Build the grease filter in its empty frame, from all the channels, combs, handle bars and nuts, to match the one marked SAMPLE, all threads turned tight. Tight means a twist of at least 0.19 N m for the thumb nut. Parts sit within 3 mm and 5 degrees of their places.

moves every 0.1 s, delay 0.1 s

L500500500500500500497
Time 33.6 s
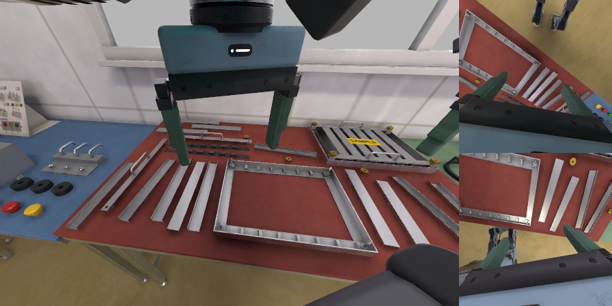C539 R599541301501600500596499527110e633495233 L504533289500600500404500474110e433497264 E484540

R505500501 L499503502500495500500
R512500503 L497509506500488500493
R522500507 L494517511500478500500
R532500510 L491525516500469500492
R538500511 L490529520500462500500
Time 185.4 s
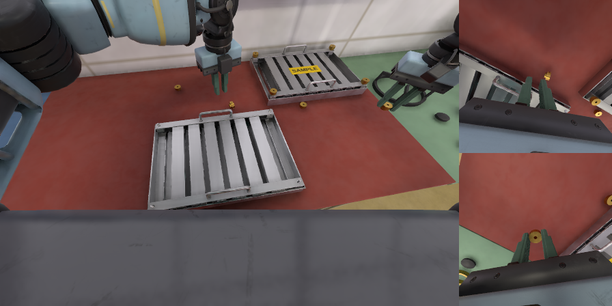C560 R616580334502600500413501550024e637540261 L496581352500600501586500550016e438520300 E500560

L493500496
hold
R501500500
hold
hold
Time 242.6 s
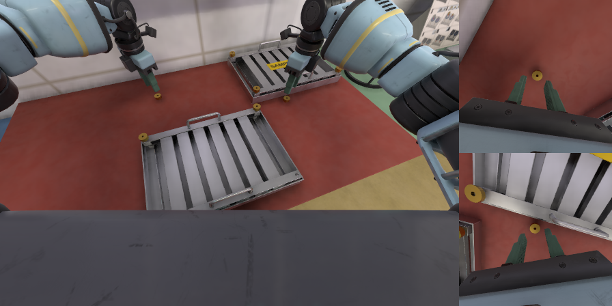C560 R559591368501600501564498577038e591544297 L434592372499600504576504435037e411529296 E500560

hold
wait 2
R500506499499500500500 L501506499499500500500
R500513499 L501513499497500499500
R500520499 L501520499497499499500
R500522500 L501523500498499499500
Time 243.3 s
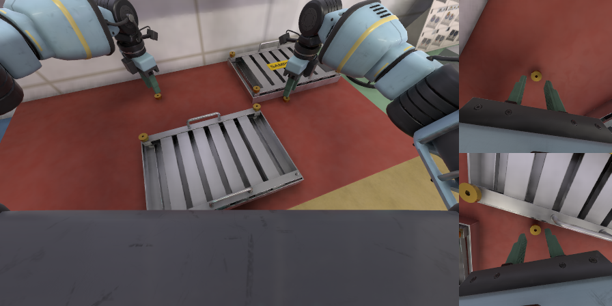C560 R559594367501600500564499577038e591546297 L434594372499600502576502435037e412531297 E500560

R500519499 L500520500
R500513500 L500513500
L500506500
R500502500
hold
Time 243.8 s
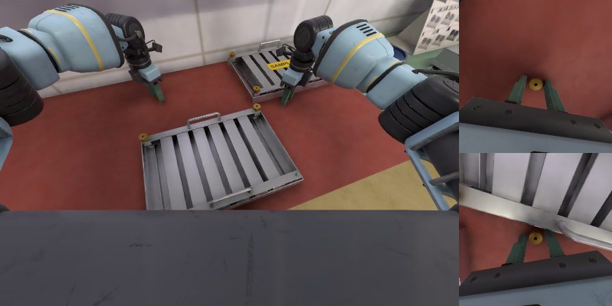C560 R559602367501600500564499577038e591550297 L434603371500600500576500435037e413535298 E500560

R500500500500500500478 L500500500500500500479
hold
hold
hold
hold
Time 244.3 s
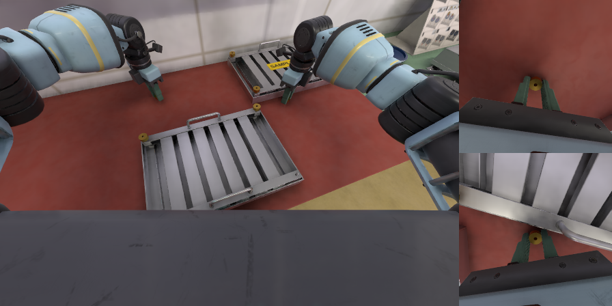C560 R559602367501600500564499577024e591550297 L434603371500600500576500435023e413535298 E500560

hold
R500490500 L500491500501500500500
R500478500 L500480500502500501500
R500463500e501479502 L500466500504500502500
R499455497499496500500 L501459497505498502500
R498457486499482500500 L504458486503491501500
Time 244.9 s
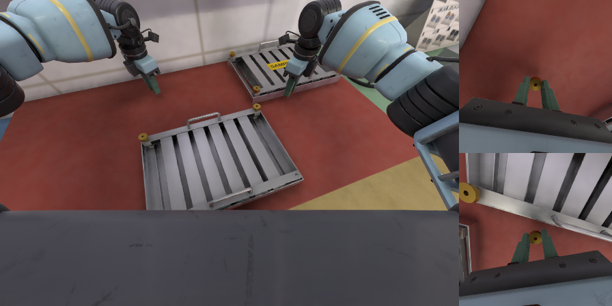C560 R558591367501600500564499577024e591545297 L434593371498600505576504436023e411531296 E500560

R497468474500468500500 L507465473501483500500
R497481466500460501500 L511479461500475500500
R496492463500456500500e528500488 L513492453499469499500e475480481
R496500463499454500500e525501488 L513499449498467499500
R496501463499454500500e523501488 L514500449498466498500
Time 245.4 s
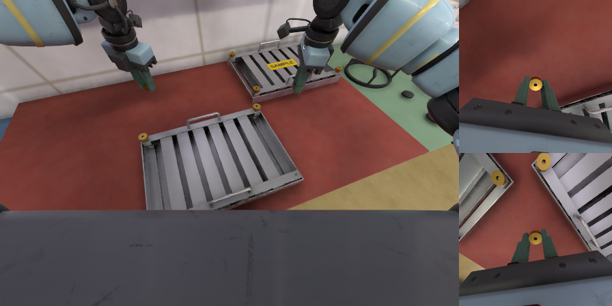C560 R556579350501600501495499600024e605540292 L440580351495600506597506478023e396515286 E500560

R496501462499454500500 L515501449498466498500
R495500462500454500500 L515500449498466498500
R495500463500454501500 L515500449498467499500
R496500463499454500500 L514500449498467499500e489489486
R496500463499454500500 L515500449499466499500
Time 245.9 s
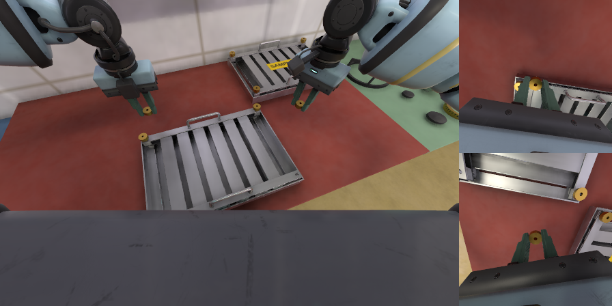C560 R554579332501600501426500568024e613542287 L447580326496600502594503533023e389511279 E500560

R496500463500454500500 L515500450499466498500e489498489
R496500463500454500500 L515500450499466498500e490501491
R495500463499455500500 L514500450500466498500
R496500463499455500500e508498493 L514500452500468499500
R496500463499454500500e509498493 L513500456499470499500e499496497
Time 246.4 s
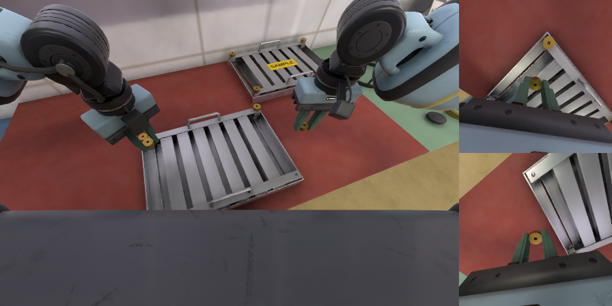C560 R552580312502600501401502488024e620543282 L454580299499600501557500582023e384509273 E500560

R496499463500454501500e507500494 L511500466499477499500e499503501
R496499464499455501500e505501495 L507500478500485499500e501505502
R496499465499456500500e503501497 L503501489500492500500e500501501
R496500467500459500500e502501498
R497500474500468500500
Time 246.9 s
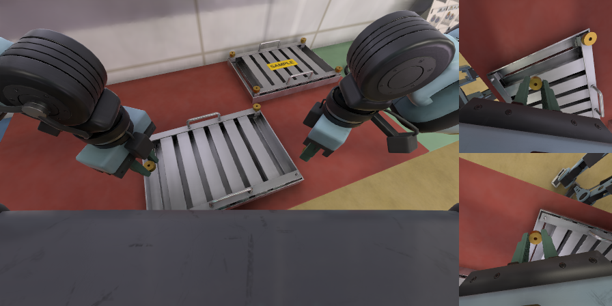C560 R550579293501600501443502418024e623543279 L458580286499600501529499596023e384508273 E500560

R498500483499479500500
R499500492499489500500
hold
R500500500
hold
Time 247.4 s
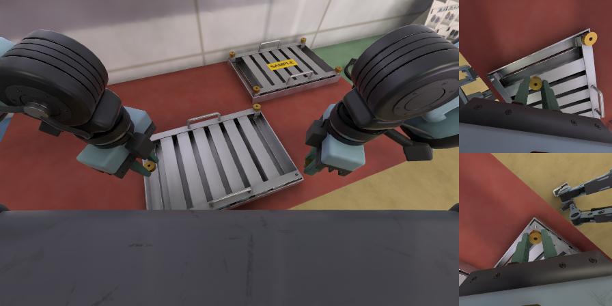C560 R549579286501600501468501405024e623543278 L458580286499600501529500596023e384508273 E500560

B500499501
B498496507
B494489518
L501499499 B491482532
B488475543
B486470551
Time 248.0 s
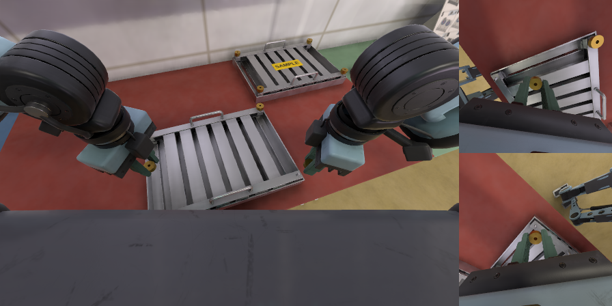C560 R549579286502600501467501405024e624543278 L458580286499600500529500596023e384508273 E500560

B485467555
B485467557
B485468554
B486472549
B489477540
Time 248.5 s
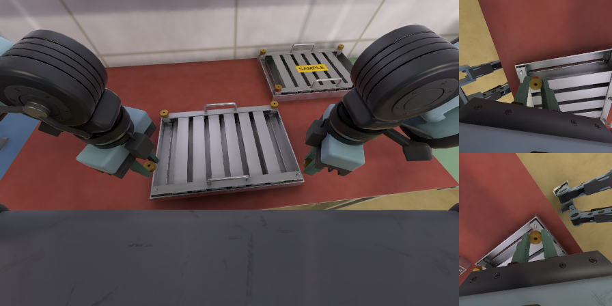C560 R549579286501600501467501406024e623543279 L458580286499600501529499596023e384508273 E500560

B492484528
R499500501 B496491515
hold
hold
hold
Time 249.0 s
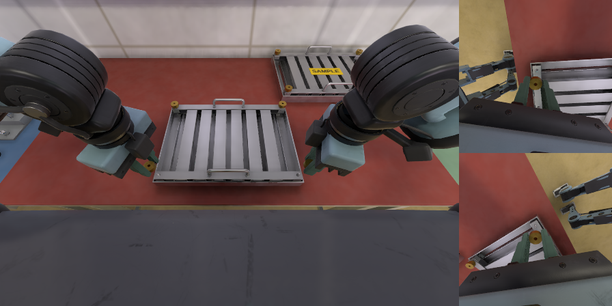C560 R549579286501600501467501405024e623543279 L458580286499600501529499596023e384508273 E500560

hold
hold
hold
hold
R500508500 L499508500
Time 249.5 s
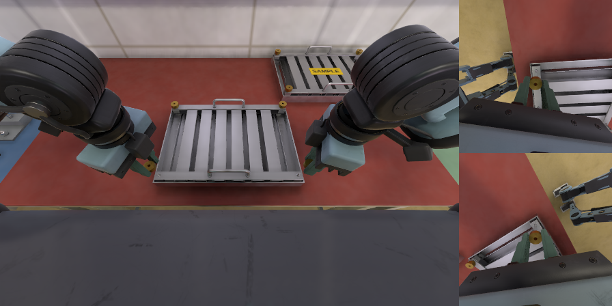C560 R549579286501600501467501406024e623543279 L458580286499600501529500596023e384508273 E500560

R500517499 L499516499
R499520499 L499519499
R499517499 L500517499500500499500
R500510499 L500510500
R500503500
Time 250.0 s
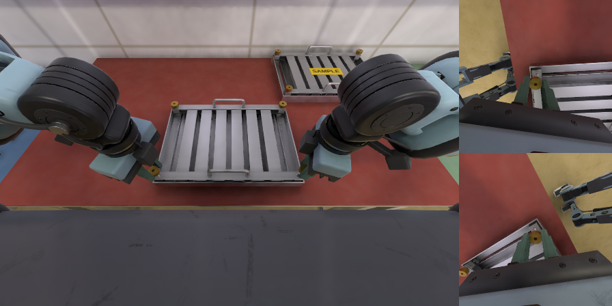C560 R549587286501600501467501406024e623548278 L458587286500600501529500596023e384512275 E500560

hold
hold
hold
R500503501501500500500 L499503501
R499506502 L499506502
R499507501 L499507502
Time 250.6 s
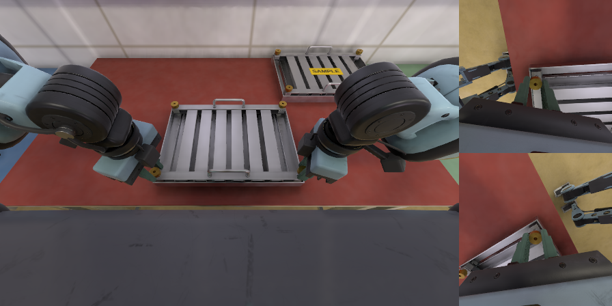C560 R549589286501600501467502406024e624548277 L457589286500600501529499596023e384513275 E500560

R500506501 L500506501
R500506500 L500506500
R500506500 L500505500
R500504500
L501504500
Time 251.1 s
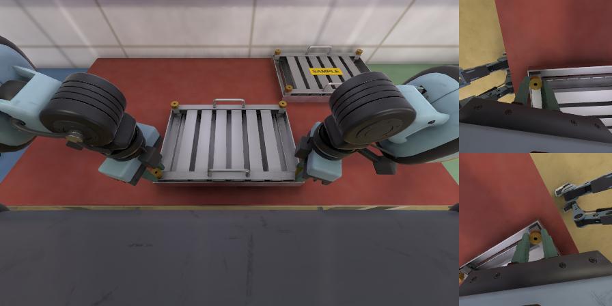C560 R549592287502600502467502406024e624550277 L457592287500600501529499596023e384514276 E500560

hold
hold
R499501501
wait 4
R500501501500523500500 L501504500500523500500e500500501
R500501501500545500500 L501504500500546499500e499502500
R500501500500554499500 L501504500500554499500e498503500
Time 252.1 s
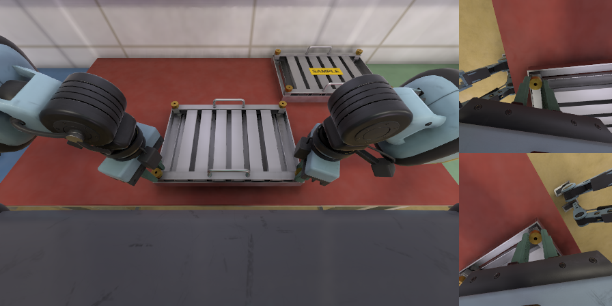C560 R549592287502600501456502410024e624551277 L457591287500600501541499591023e384514276 E500560

R500501500499555499500 L501504500500555499500
R500501500499555499500 L501504500500555499500
R500501500499555499500 L501504500500555499500e499506501
R500501500499555499500 L501504500500555499500e500504501
R500501500499555499500 L501504500500555499500e500505501
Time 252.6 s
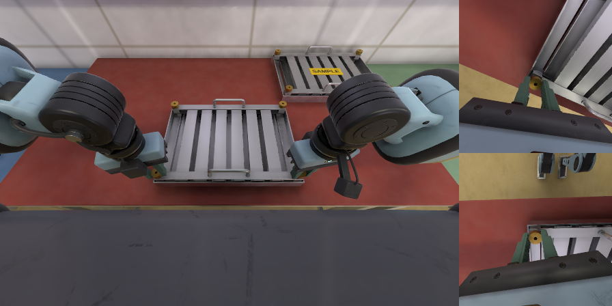C560 R549592287502600500401502490024e623552277 L457592287500600500599500514023e383516276 E500560

R500501500499555499500 L501504500500556499500e500505501
R499501500499555499500 L501504500499556499500e499504501
R499501500499555499500 L501504500499555499500
R499501500499555499500e500499500 L502504500500555499500
R499501500498555499500 L502504499500555499500
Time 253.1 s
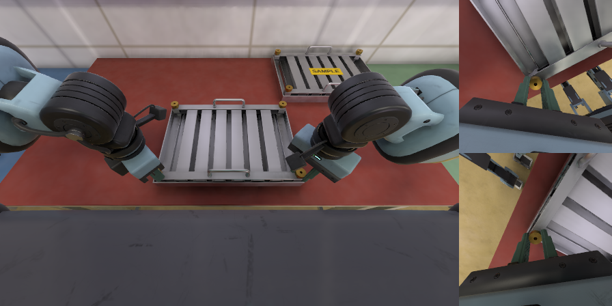C560 R549592287500600499440501580024e624552277 L457592287500600500564500423023e383517276 E500560

R499501500498554500500 L502504499499555499500e499505502
R499501500498554500500 L502504499499556499500e501504502
R499501500498555500500 L502504499499556499500e501504502
R499501500498555500500 L501504499499555499500e499506501
R499501500498555500500 L501504499499555499500e500504501
